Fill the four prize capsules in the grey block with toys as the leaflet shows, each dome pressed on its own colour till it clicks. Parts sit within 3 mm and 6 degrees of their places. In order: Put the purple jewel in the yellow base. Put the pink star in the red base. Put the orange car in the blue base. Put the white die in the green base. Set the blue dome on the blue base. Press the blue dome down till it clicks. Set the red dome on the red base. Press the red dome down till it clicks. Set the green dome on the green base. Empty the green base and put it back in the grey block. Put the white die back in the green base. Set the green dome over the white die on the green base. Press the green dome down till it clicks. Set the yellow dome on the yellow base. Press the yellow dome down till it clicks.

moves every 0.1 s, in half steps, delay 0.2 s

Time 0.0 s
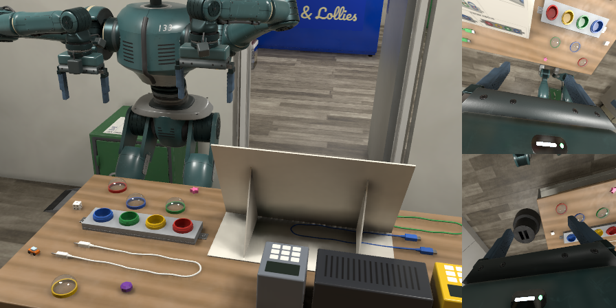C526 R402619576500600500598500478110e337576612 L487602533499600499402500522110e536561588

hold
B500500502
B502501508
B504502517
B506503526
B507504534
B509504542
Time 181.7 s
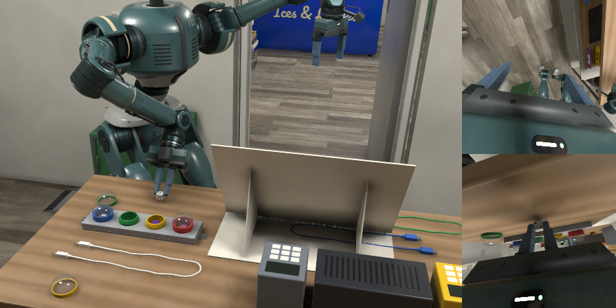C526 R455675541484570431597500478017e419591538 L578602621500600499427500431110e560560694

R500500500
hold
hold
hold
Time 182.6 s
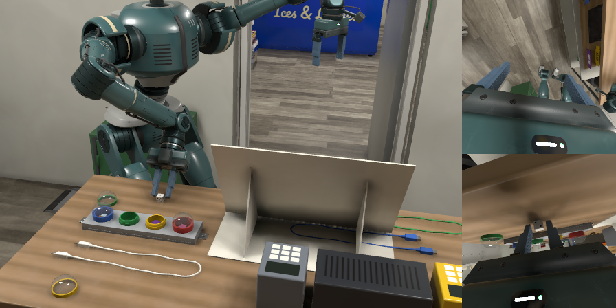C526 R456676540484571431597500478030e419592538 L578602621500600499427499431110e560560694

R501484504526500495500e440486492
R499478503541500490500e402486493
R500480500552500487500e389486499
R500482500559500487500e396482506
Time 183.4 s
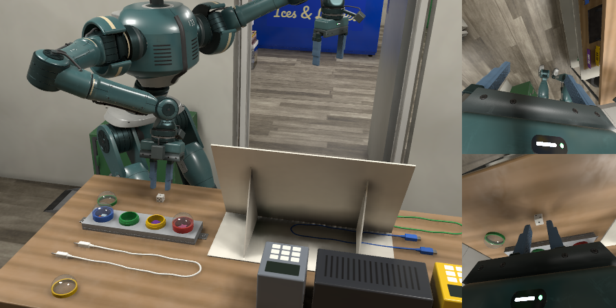C526 R455669541494597477598500478030e392587538 L578602621500600499427499431110e560560694

R502492499518500495500
hold
hold
hold
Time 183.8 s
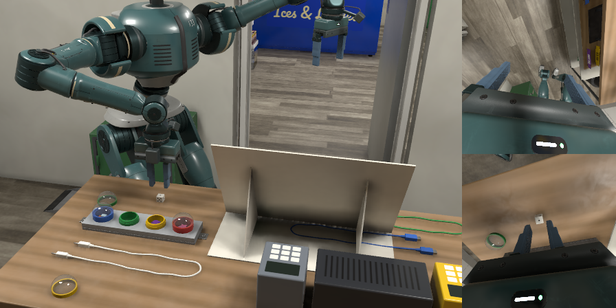C526 R455667540500600500597500478030e384588540 L578602621500600499427499431110e560560694

hold
R501518502500502500500
R501536502
R501540502500502500500
R500532500
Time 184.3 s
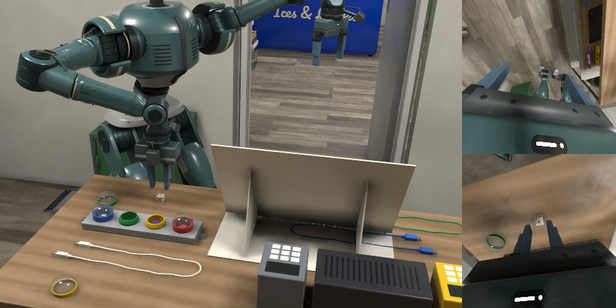C526 R456669540500600500597500477030e385588540 L578602622500600499427499431110e560560694

R500516500
hold
R500500500
R500500500500500500497
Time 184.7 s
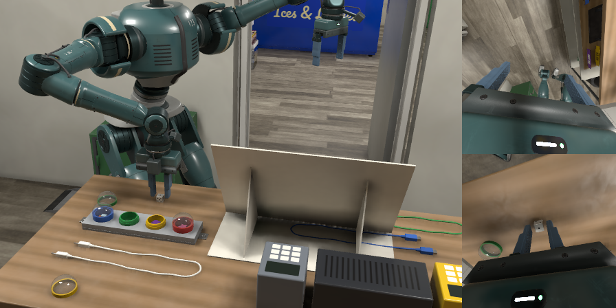C526 R456675540500600500597500476030e386590540 L578602621500600499427499431110e560560694

hold
R500500500500500500497
hold
R500500500500500500497
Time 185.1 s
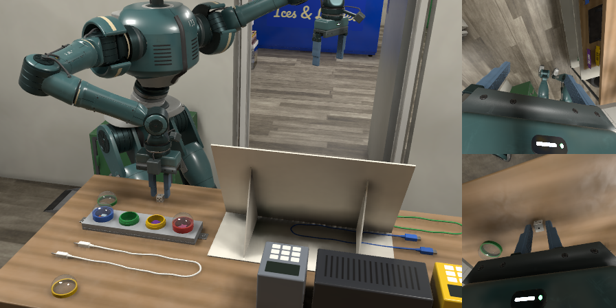C526 R456675540500600500597500476024e386590540 L578602621500600499427499431110e560560694

hold
R500500500500500500497
hold
R500500500500500500497
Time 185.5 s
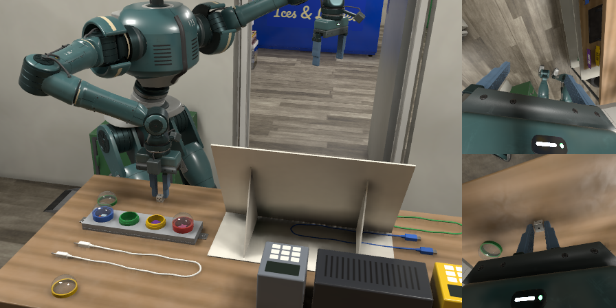C526 R456675540500600500597500476018e386590540 L578602621500600499427499431110e560560694

hold
hold
R500500500500500500496
R500500500500500500509
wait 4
R500482500
R498462494
R491438479
R482428462
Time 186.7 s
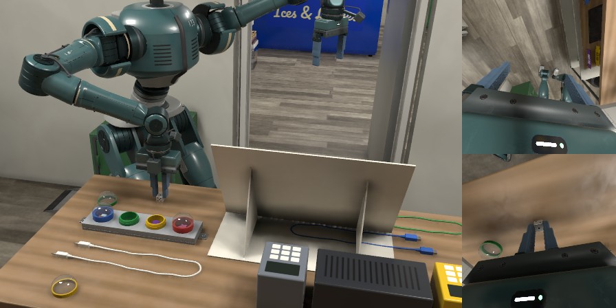C526 R456674540500600500597500476018e386590540 L578602621500600499427499431110e560560694

R469438434500498500500e466480513
R456460412
R450484403
R453502407
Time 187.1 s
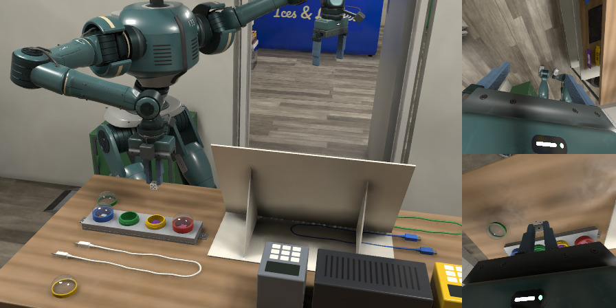C526 R452660532500600500597500477018e379586542 L578602622500600499427499431110e560560694

R464518423
R471528442
R482530466498498501500
R492526484
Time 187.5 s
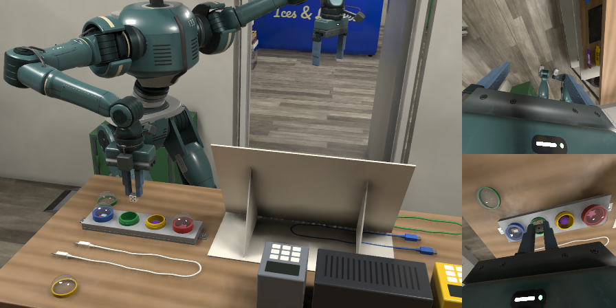C526 R443660513500600500597500477018e375587543 L578602621500600499427499431110e560560694

R498514494500500500500
hold
hold
hold
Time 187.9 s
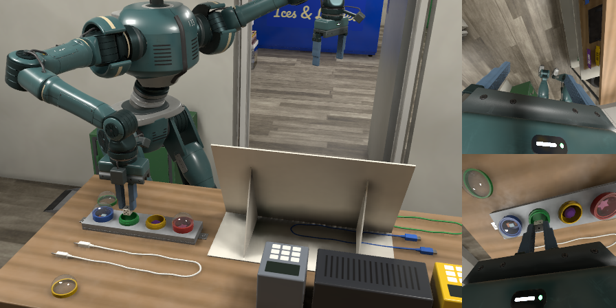C526 R440665508500600500598500478018e376589543 L578602621500600499427499431110e560560694

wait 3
R501512502
R501524502
R499526503
R500522500
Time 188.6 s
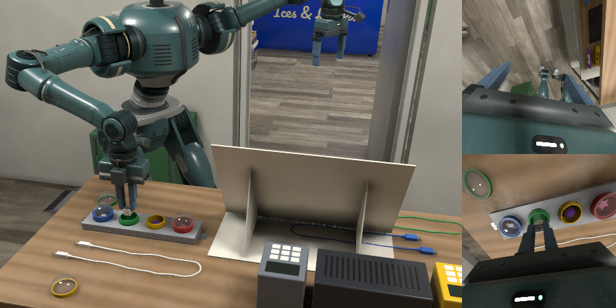C526 R440665508500600500598500478018e377589543 L578602622500600499427499431110e560560694

R500512500
R500504500500500500516
hold
hold
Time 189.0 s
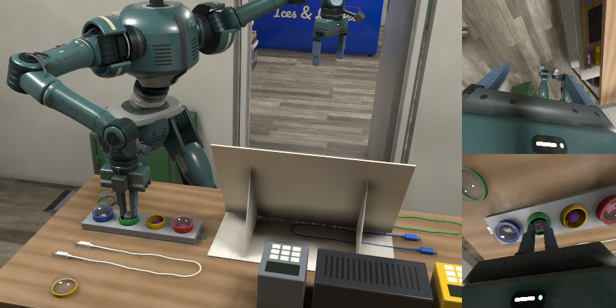C526 R440670509500600500598500478018e378590542 L578602621500600499427499431110e560560694

hold
R500498500
R500486500
R500472500
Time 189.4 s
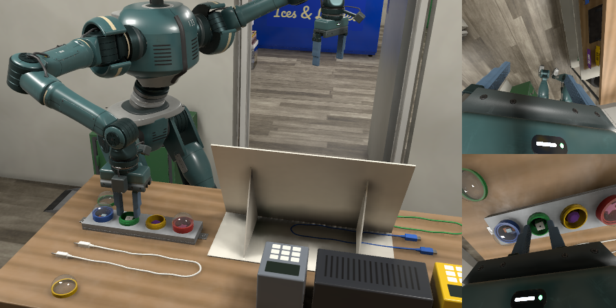C526 R440670509500600500598500478034e377590542 L578602621500600499427499431110e560560694

R500468500e497486502
R500472500
R502484499
R500494500
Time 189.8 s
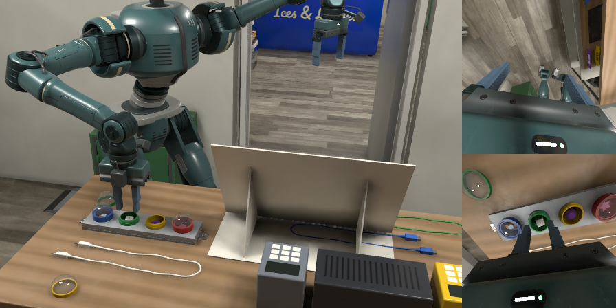C526 R440665509500600500598500478034e376589543 L578602622500600499427499431110e560560694

hold
hold
hold
R500514500500500500466
R501526497
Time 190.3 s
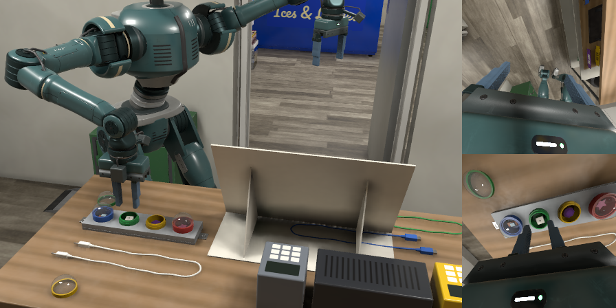C526 R440663509500600500598500478034e376588543 L578602621500600499427499431110e560560694

R501530497
R501526497
R499524498
R500522500
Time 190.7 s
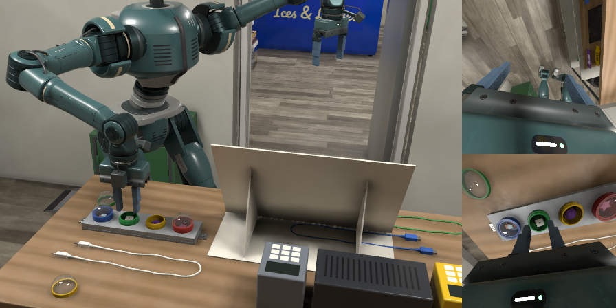C526 R441667508500600500598500478034e377589542 L578602621500600499427499431110e560560694

R500514500
hold
R492508503501508502500
R488508503501516502500
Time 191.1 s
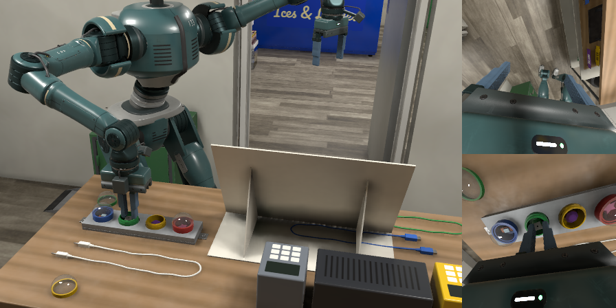C526 R441670508501600500598499478011e379590542 L578602622500600499427499431110e560560694

R489508505499520503500
R498500501499518503500
R500500500501510502500
R500498500
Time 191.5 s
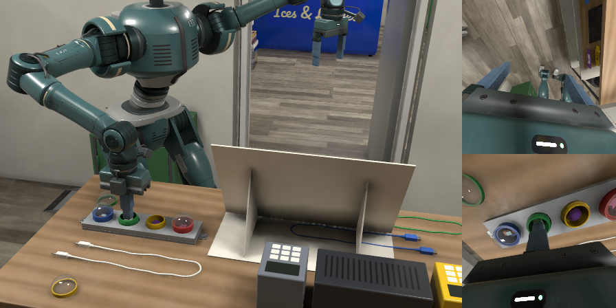C526 R440672508500600500595499469000e378590542 L578602621500600499427500431110e560560694

R500480500
R500462500
R500454500
R500462500
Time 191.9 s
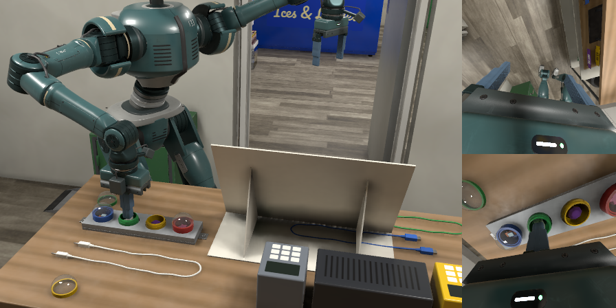C526 R440670509500600500594500465000e378590542 L578602621500600499427500431110e560560694

R500476500
hold
R500500500
hold
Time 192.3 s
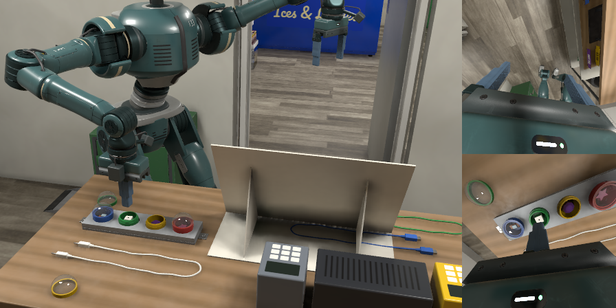C526 R440662509500600500594500465000e376588543 L578602621500600499427499431110e560560694

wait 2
R492488513500506500540
R483478525502516499540
R469476544505536497540
R459484558508556494540
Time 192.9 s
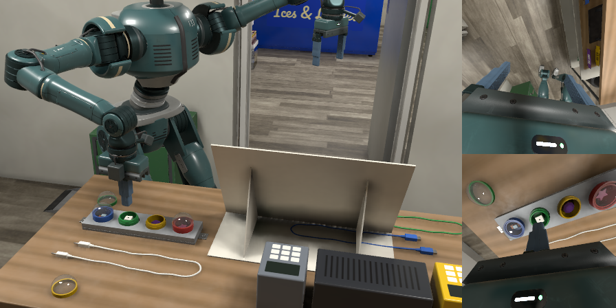C526 R440662509500600500593500464000e375588544 L578602621500600499427499431110e560560694

R455492563509566492540
R459498561507568493537
R459506561507570493500
R457512562506568491500
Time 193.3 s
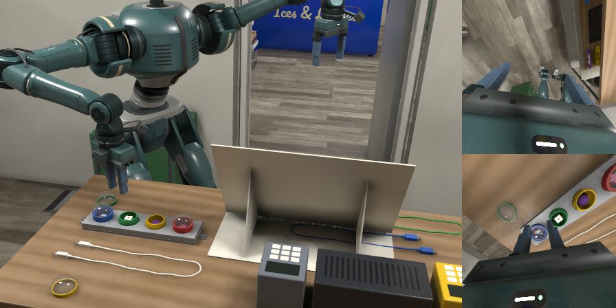C526 R432658521505600504574499433036e362590551 L578602621500600499427499431110e560560694

R459524558504552492500
R467536548504534495500e458520549
R481540532503518498500e477518530
R491532516e492508510
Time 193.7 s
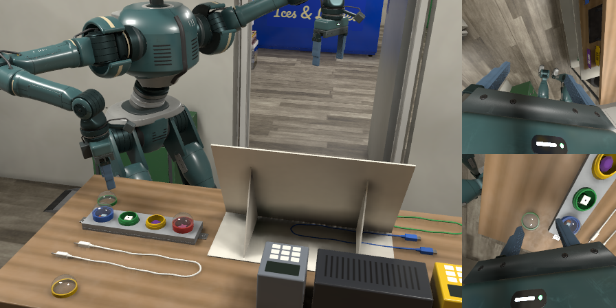C526 R423660533513599504537499407064e348595563 L578602622500600499427499431110e560560694

R498518504500500500500
hold
hold
hold
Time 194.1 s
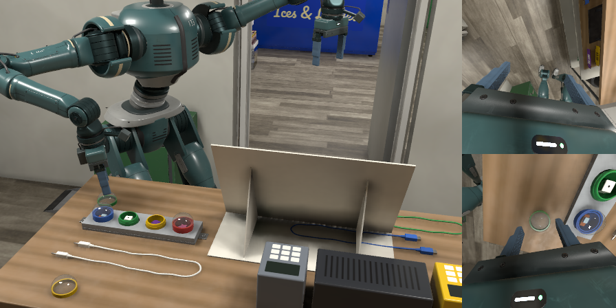C526 R420667538514599504529500404064e345597566 L578602621500600499427499431110e560560694

hold
R499516498
R499530498
R500538500
R498538501
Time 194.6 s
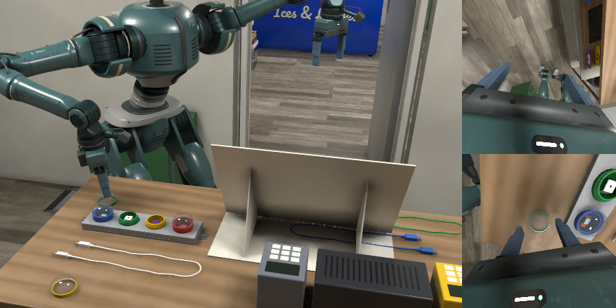C526 R420669537514599504529500404064e346597566 L578602622500600499427499431110e560560694

R498532501
R500524500
hold
hold
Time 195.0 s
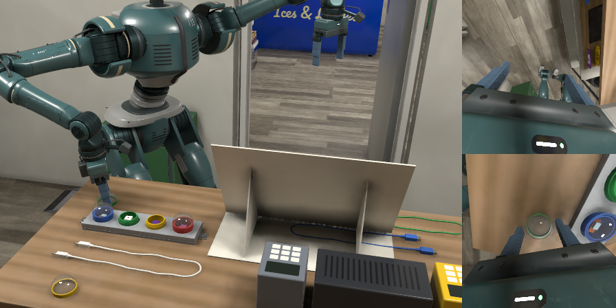C526 R420677538514599505529500404064e347596564 L578602621500600499427499431110e560560694

hold
R498500501500500500497
hold
R500500500500500500497
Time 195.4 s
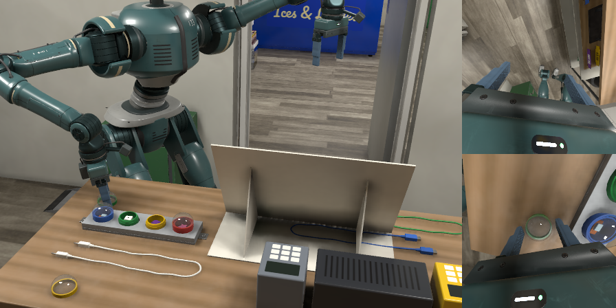C526 R420677537514599504529500404063e348596563 L578602621500600499427499431110e560560694

hold
R500500500500500500497
hold
R500500500500498500497
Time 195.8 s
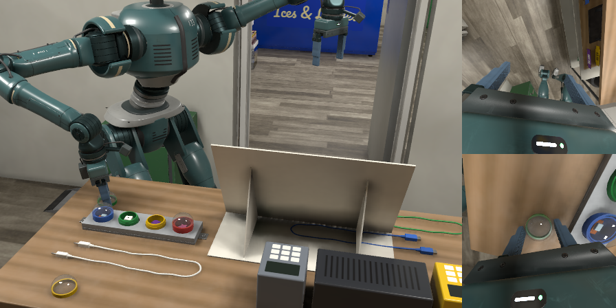C526 R420677537514599504529500404055e348596563 L578602621500600499427499431110e560560694

hold
R500500500500500500497
hold
hold
hold
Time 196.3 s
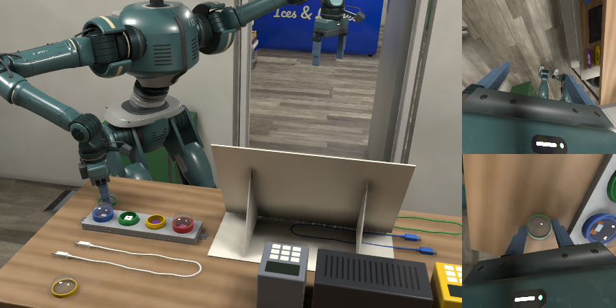C526 R420677537514599504530500405051e348596563 L578602621500600499427499431110e560560694

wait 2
R502482499
R502460496500504500500
R512432485500516500500
R522416468500528500500
R541428442500540500500
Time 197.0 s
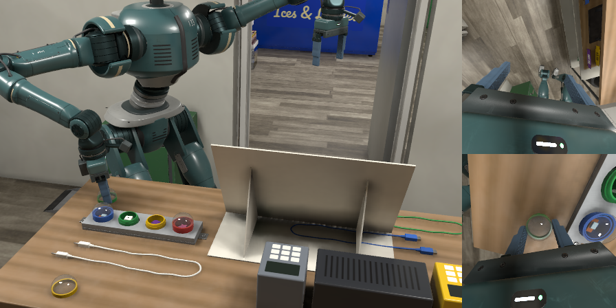C526 R420673537514599504529500404051e347596564 L578602621500600499427499431110e560560694

R556452417500548500500
R563482408500548500500
R562504409500544500500
R550526426500530500500
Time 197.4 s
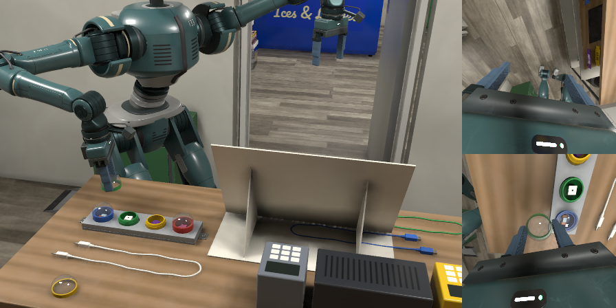C526 R428659526515599500502500400051e352593558 L578602622500600499427500431110e560560694

R535538448498516501500
R519540471
R507532488
R501518497499500498500
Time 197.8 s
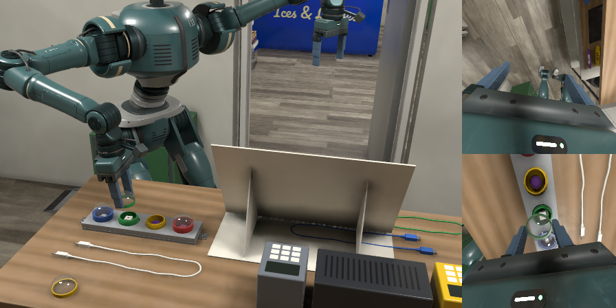C526 R439663510514599498479501402051e367590547 L578602621500600499427500431110e560560694

R499506498
hold
R500500500
hold
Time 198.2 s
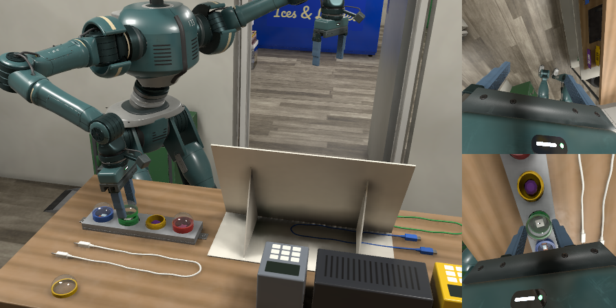C526 R440667509515599497478500403051e369591546 L578602621500600499427499431110e560560694

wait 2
R500506500
R502510499
R502508499
hold
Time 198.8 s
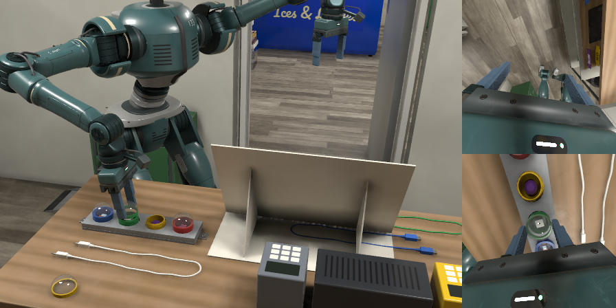C526 R440668508515599497478500402051e369591546 L578602622500600499427499431110e560560694

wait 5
R500502500
R500504500
R500504500
hold
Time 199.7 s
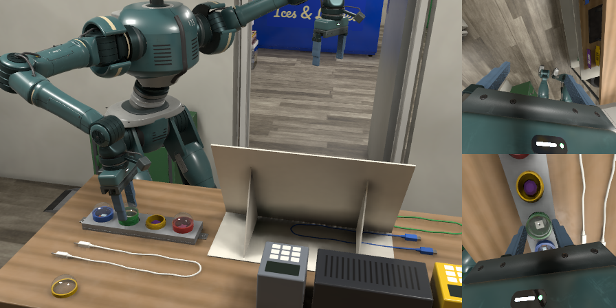C526 R440669508515599497478500402051e370591546 L578602621500600499427499431110e560560694

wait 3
R500502500
R500504500
hold
R500502500
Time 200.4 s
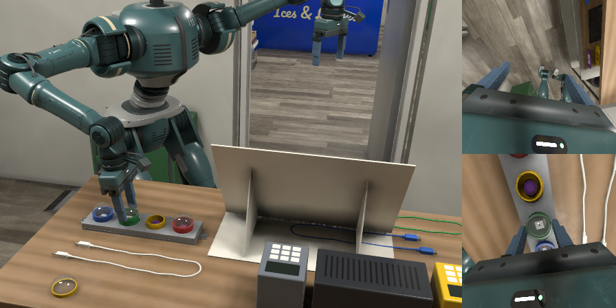C526 R440669508515599497478500402051e370591546 L578602621500600499427499431110e560560694

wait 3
R500502500
hold
R500502500
hold
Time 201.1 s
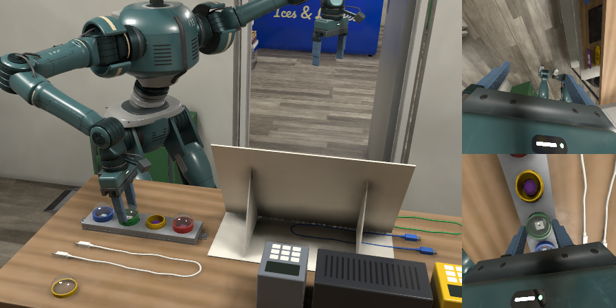C526 R440670508515599497478500402051e370592546 L578602621500600499427499431110e560560694

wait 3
R500502500
R500504500500500500507
hold
hold
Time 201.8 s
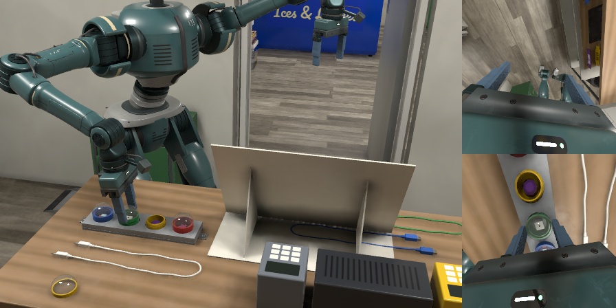C526 R440670508515599497478500402052e370592546 L578602621500600499427499431110e560560694

hold
R500498500499500503500
R500484500502500511500
R501468502505500518500
R502464499505500518500
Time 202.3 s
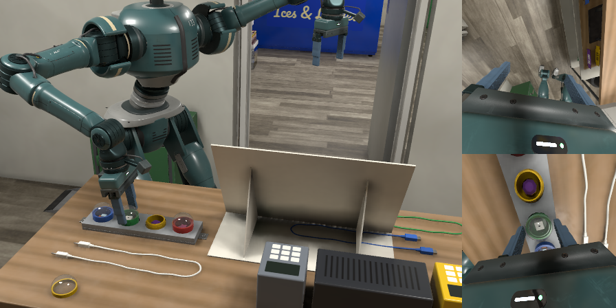C526 R440670508514599497478500402058e370592546 L578602621500600499427499431110e560560694

R500472500504500517500
R500484500
R500494500
hold
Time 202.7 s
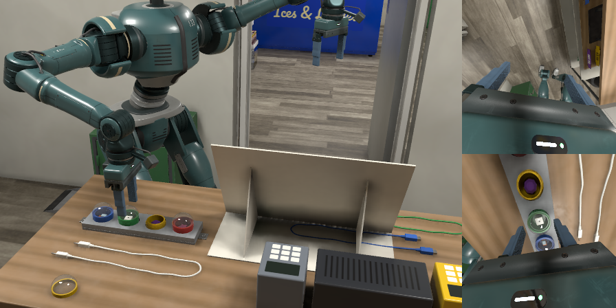C526 R440664508502600500478500402058e375590543 L578602621500600499427499431110e560560694

hold
R500500500500500500466
hold
hold
hold
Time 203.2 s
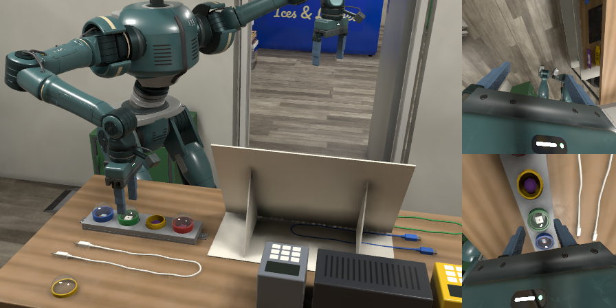C526 R440663508500600500478500402058e376589543 L578602621500600499427499431110e560560694

hold
hold
R500502500
R500510500
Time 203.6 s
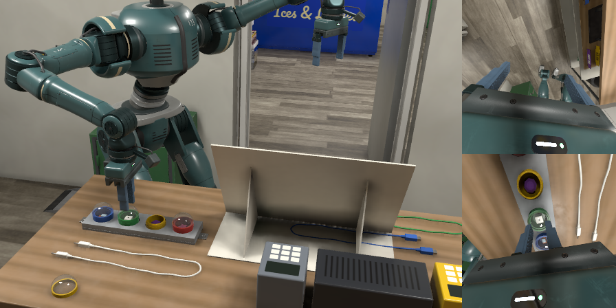C526 R440663508500600500478500402024e376589543 L578602621500600499427499431110e560560694

R500516500
R500520500
R500524500
R498530501501500502500
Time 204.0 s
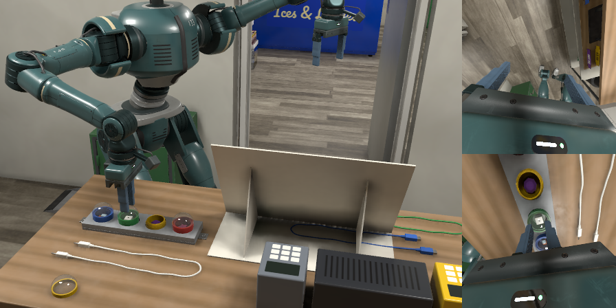C526 R440665508500600500478500402024e376590543 L578602622500600499427499431110e560560694

R498534501
R496536501
hold
hold
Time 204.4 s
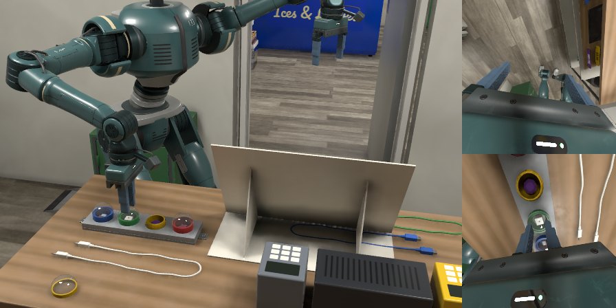C526 R441665508501600499478499403024e377590543 L578602622500600499427499431110e560560694

R496518501
R492500498e495492503
R468480492
R437464482
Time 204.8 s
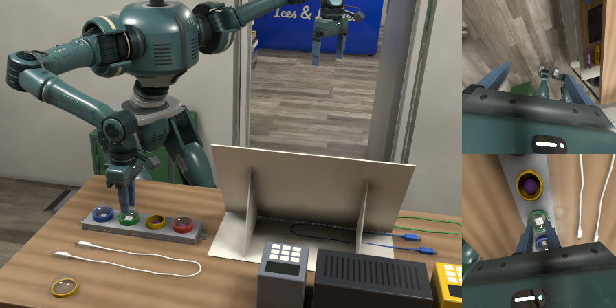C526 R440665508500600499478500402025e377590543 L578602622500600499427499431110e560560694

R410468473
R396484466
R390496465
R396500466
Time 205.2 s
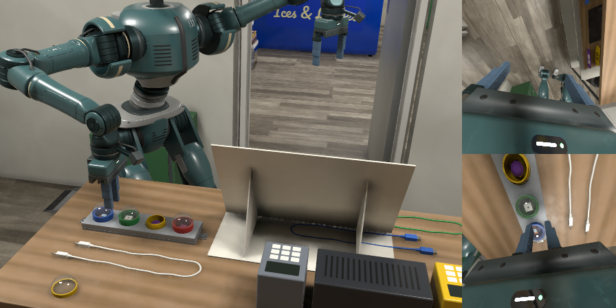C526 R429660505500600500478500402024e368589547 L578602622500600499427499431110e560560694

R413500474
R429500480
R450500485
R467500490
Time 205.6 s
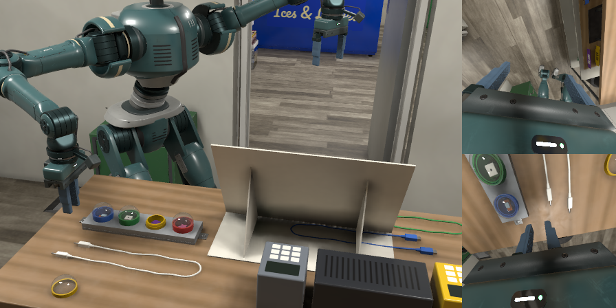C526 R407659498500600500478500402024e358592554 L578602621500600499427499431110e560560694

R484500494
hold
hold
hold
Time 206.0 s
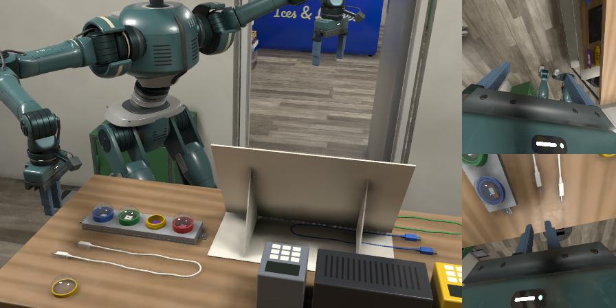C526 R399659495500600500478500402024e355593556 L578602621500600499427499431110e560560694

B504500505
B512500518
B523500537
B533500552
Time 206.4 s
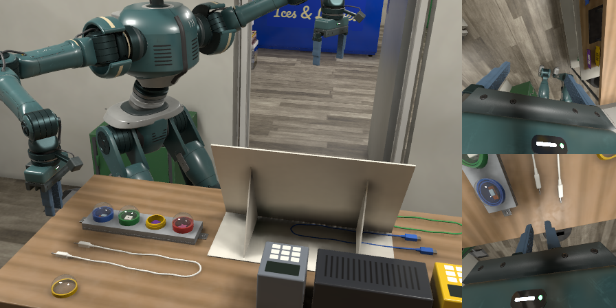C526 R402659494500600500479500402024e356593555 L579602622500600499428500431110e560560694

B538500560
B538500559
B531500550
B521500534
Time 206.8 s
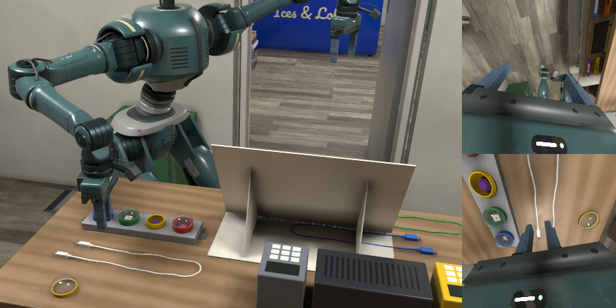C526 R438659481500600500494500400024e380593536 L593602634500600499439500421110e563560701

B509500514
hold
hold
hold
